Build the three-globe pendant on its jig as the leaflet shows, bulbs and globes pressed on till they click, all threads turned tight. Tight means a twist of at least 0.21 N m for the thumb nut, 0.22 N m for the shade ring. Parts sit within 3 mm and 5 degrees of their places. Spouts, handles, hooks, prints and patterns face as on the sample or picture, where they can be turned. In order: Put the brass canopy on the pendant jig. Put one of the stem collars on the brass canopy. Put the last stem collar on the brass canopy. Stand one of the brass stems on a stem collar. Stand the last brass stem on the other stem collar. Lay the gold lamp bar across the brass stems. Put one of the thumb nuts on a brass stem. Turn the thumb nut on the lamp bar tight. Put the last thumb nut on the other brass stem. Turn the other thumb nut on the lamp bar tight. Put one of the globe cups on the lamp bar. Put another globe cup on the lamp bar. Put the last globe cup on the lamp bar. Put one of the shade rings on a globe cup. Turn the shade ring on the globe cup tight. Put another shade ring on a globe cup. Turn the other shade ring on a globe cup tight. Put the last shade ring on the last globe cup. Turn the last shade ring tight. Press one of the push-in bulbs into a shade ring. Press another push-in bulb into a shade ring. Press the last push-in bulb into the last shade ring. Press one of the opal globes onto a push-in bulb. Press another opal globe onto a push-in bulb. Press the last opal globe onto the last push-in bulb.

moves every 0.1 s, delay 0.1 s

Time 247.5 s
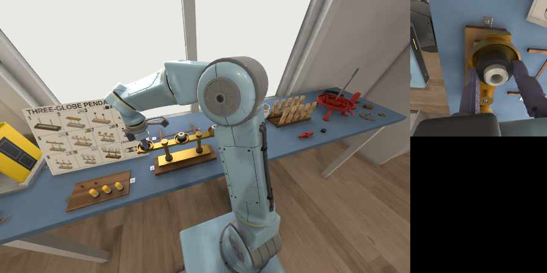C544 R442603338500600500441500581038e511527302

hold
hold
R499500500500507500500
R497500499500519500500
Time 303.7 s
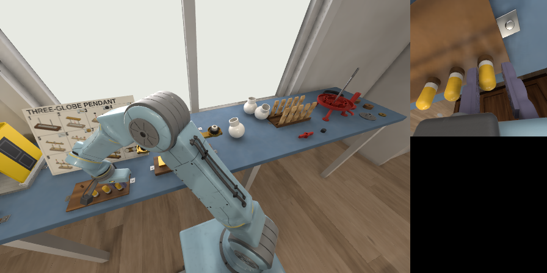C544 R409636314500600500600500508027e477542300

R500500500501500500473
hold
R500500500500500500500
hold
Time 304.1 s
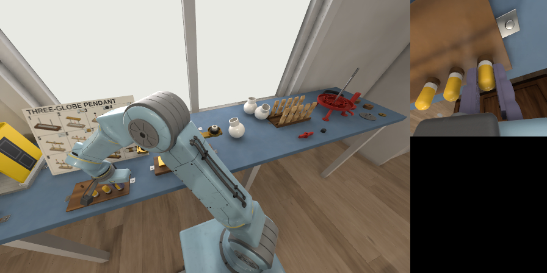C544 R409636314500600501600500508017e477542300

hold
hold
hold
hold
R500492500
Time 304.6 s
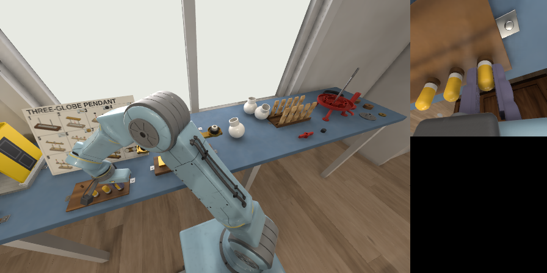C544 R409636314500600500600500508016e477542300

R501483500
R505470502500501500500
R511460506500502500500
R521453512500502500500
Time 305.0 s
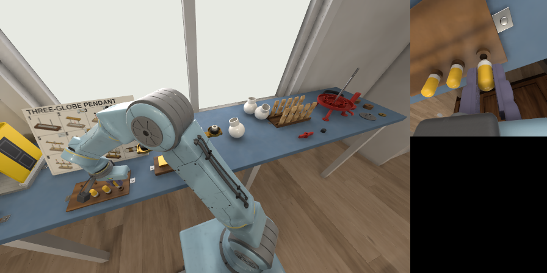C544 R411627315500600500600500507016e483538298

R531453516500503500500
R538456520500504500500
R542459522500504500500
R544464524500504499500
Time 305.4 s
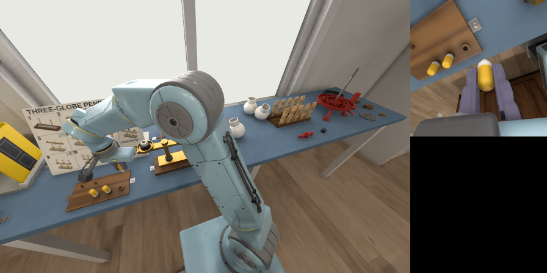C544 R425607322499600501600501502016e499528294

R546467524500504499500
R548470525500505500500
R550473526500505500500
R551477527500505499500
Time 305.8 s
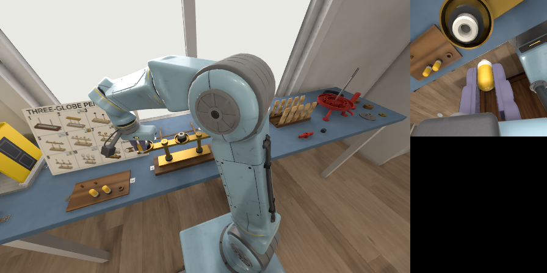C544 R445593333499600500600501495016e513523288

R552481528500505499500
R553485529500504500500
R554489528500504500500
R554493528500504499500
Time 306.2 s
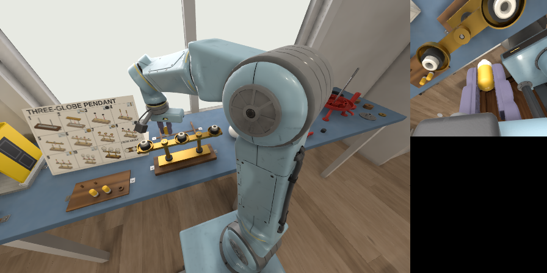C544 R468585345499600500599501489016e522521283

R555497529500504499500
R554503530500504500500
R553508529500503500500
R549512526
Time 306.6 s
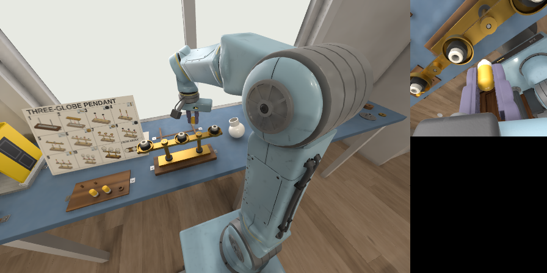C544 R492585357499600500599501483016e527521284

R542516522500501500500
R528515515
R515512508
R506507503
